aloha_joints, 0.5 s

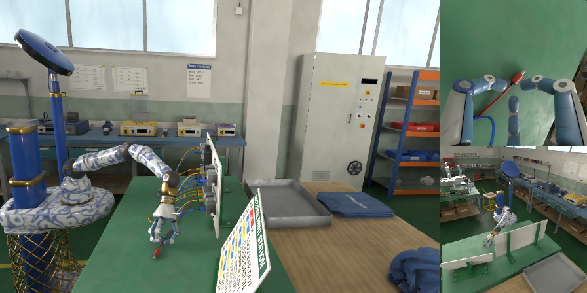R joints 14 64 -49 56 12 56 125, 530 -485 32, -15 -56 -81, -94 -18 29, 26, tips 0 -21 133, 18 10 133, -18 11 132. Torso joints 454. Base. Camera 616 -1395 647, 13 96 -24, 99 -13 4
[0.239, 1.116, -0.854, 0.977, 0.202, 0.985, 2.174, 0.19, 0.000, -0.021, 0.133, 0.018, 0.010, 0.133, -0.018, 0.011, 0.132, 0.454, 0.000, 0.000, 0.000]

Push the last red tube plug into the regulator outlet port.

[0.248, 1.106, -0.816, 1.088, 0.205, 0.829, 2.078, 0.15, 0.000, -0.019, 0.132, 0.016, 0.009, 0.131, -0.017, 0.010, 0.132, 0.454, 0.000, 0.000, 0.000]
